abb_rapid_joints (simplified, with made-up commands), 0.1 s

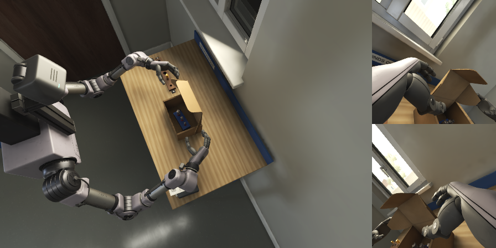R joints 18 23 106 81 -53 32, 590 -181 987, 9 98 -19, 99 -6 16, 67, tips 15 7 124, 25 92 124, 5 87 125, -14 87 121, -37 88 109. L joints 19 21 106 79 -54 32, 592 168 988, 8 -98 -20, -99 -5 -16, 67, tips 15 -7 124, 25 -92 125, 5 -87 125, -14 -87 122, -36 -87 110. Torso joints 363. Base. Camera 456 -486 2026, 11 34 -93, 93 -38 -3
T_ROB_R: MoveAbsJ [17.9,23.2,106.2,81.4,-52.8,32.2], v10, fine, tool0;
T_ROB_R: g_MoveTo 67.3;
T_ROB_R: Set_thumb [15.3,7.1,124.3];
T_ROB_R: Set_index [24.6,91.5,124.4];
T_ROB_R: Set_middle [5.0,87.4,125.4];
T_ROB_R: Set_ring [-14.4,86.8,121.3];
T_ROB_R: Set_little [-36.6,87.5,109.5];
T_ROB_L: MoveAbsJ [18.7,20.8,106.0,79.4,-54.4,31.9], v10, fine, tool0;
T_ROB_L: g_MoveTo 67.4;
T_ROB_L: Set_thumb [15.1,-7.1,124.2];
T_ROB_L: Set_index [24.7,-92.5,124.5];
T_ROB_L: Set_middle [5.0,-86.7,125.1];
T_ROB_L: Set_ring [-14.4,-87.0,122.1];
T_ROB_L: Set_little [-36.4,-86.8,109.5];
Set_torso [363.1];
Set_base [0.0,0.0,0.0];

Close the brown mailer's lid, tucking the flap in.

T_ROB_R: MoveAbsJ [25.8,23.6,94.7,88.5,-58.2,24.7], v500, fine, tool0;
T_ROB_R: g_MoveTo 68.5;
T_ROB_R: Set_thumb [15.4,5.1,124.3];
T_ROB_R: Set_index [24.6,88.3,125.1];
T_ROB_R: Set_middle [5.0,88.9,125.4];
T_ROB_R: Set_ring [-14.5,87.3,121.3];
T_ROB_R: Set_little [-36.7,88.3,109.7];
T_ROB_L: MoveAbsJ [26.3,21.7,94.7,86.9,-59.1,24.6], v500, fine, tool0;
T_ROB_L: g_MoveTo 69.0;
T_ROB_L: Set_thumb [15.2,-5.1,124.1];
T_ROB_L: Set_index [24.5,-88.7,124.8];
T_ROB_L: Set_middle [5.0,-88.3,125.1];
T_ROB_L: Set_ring [-14.5,-87.5,122.1];
T_ROB_L: Set_little [-36.8,-88.3,109.7];
